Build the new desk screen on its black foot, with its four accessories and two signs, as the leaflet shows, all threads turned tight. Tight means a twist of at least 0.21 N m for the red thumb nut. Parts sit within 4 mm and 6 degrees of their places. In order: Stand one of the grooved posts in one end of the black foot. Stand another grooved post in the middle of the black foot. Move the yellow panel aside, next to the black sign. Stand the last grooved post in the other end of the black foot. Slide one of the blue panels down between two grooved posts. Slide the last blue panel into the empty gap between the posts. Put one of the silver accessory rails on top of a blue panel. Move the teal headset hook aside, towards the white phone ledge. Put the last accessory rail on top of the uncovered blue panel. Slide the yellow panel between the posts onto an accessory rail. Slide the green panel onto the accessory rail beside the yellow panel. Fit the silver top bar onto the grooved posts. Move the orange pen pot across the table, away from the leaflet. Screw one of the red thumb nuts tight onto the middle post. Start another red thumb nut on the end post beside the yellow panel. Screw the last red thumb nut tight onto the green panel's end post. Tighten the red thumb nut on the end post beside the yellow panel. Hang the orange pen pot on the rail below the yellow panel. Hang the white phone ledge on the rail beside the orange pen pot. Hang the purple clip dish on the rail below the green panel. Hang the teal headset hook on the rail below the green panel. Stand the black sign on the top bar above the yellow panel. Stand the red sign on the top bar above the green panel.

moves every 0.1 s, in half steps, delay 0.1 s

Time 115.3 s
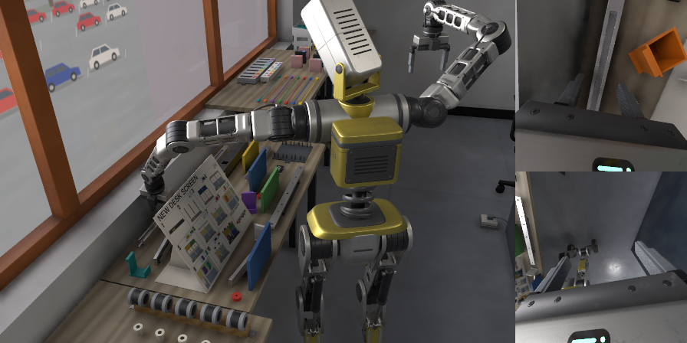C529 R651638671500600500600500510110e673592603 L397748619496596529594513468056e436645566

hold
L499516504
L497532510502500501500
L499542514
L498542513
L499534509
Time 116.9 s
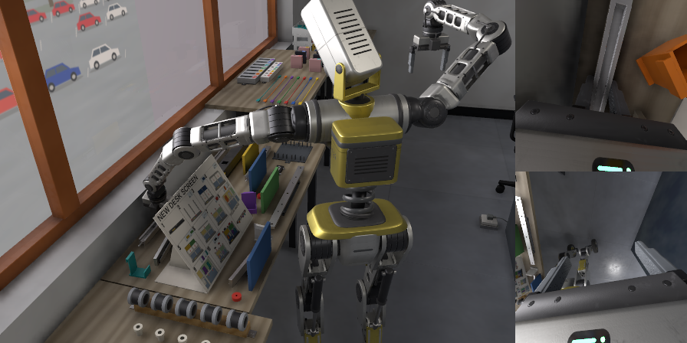C529 R651638671500600500600500510110e673592603 L397759622495596529594514468025e439655574

R500500500 L499476502
L500464500
L500456500
L500456500
L500466500
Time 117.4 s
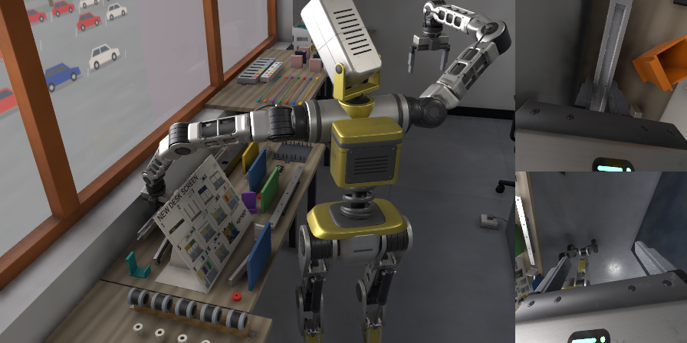C529 R650638671500600500600500510110e673592603 L396751622495596529594514468025e437649571

L500480500
hold
hold
hold
L506472505502502501500
L513444512502508501500
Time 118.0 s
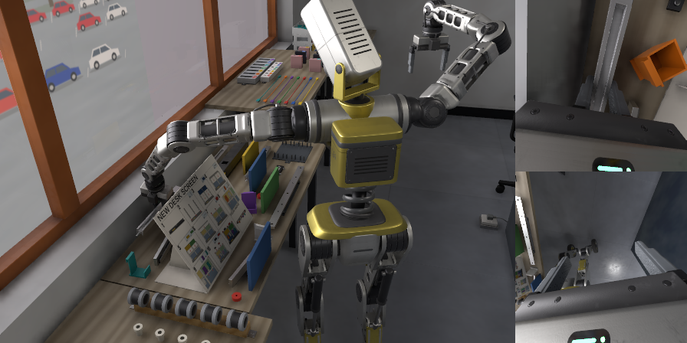C529 R650638671500600500600500510110e673592603 L397748622495596529594514468025e436646568

L521420518504518501500
L529406524508526503500
L533400526512534504500
L536400526512542504500
L537400527514544505500e504488454
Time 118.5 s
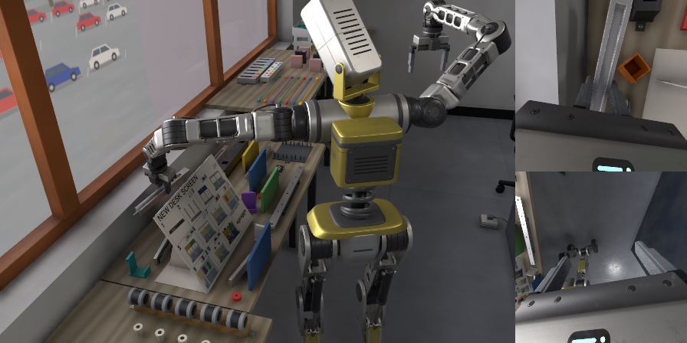C529 R650638671500600500600500510110e673592603 L403727627499594535586519452025e436638555

L540400530517544507500e505496459
L543402529519546509500e508498466
L543404529520546510500
L546408529520544510500
L548408530522544511500
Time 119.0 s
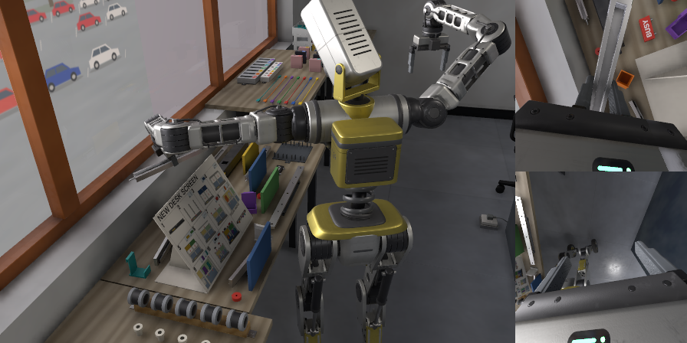C529 R650638671500600500600500510110e673592603 L414700635510588547556534424025e438636545

L549412528522544514500
L550414527524544515500
L552416528527542514500
L552418528527542514500e497508500
L553422526525540516500e496510505
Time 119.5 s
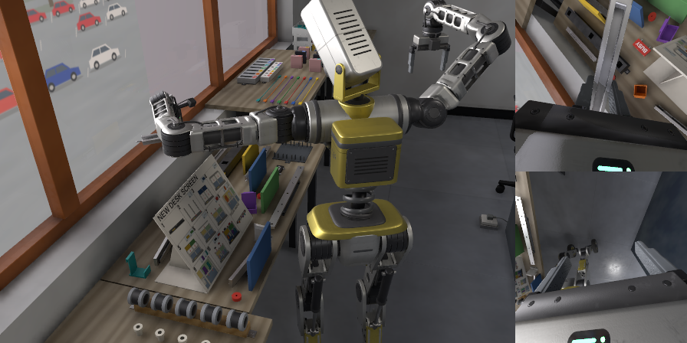C529 R650638671500600500600500510110e673592603 L427676642521578559516556419025e439636542

L554424527526540519500e497506510
L557426527527540520500e496504512
L558428525529538521500
L558432523529536521500
L561432522531536522500
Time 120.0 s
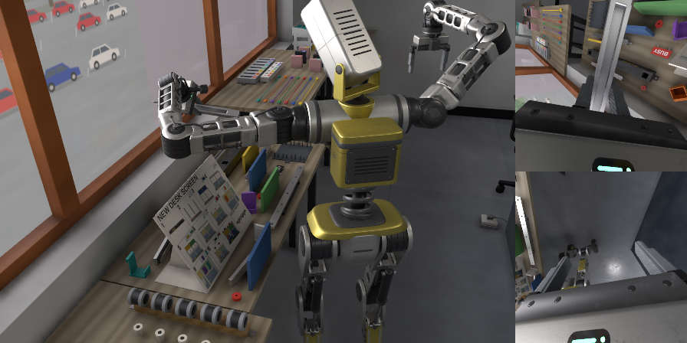C529 R650638671500600500600500510110e673592603 L442656650531568567475574437025e438638545

L561434522529536524500
L561438522531536525500
L563440522531534525500
L563442519533532526500
L564446517534532528500
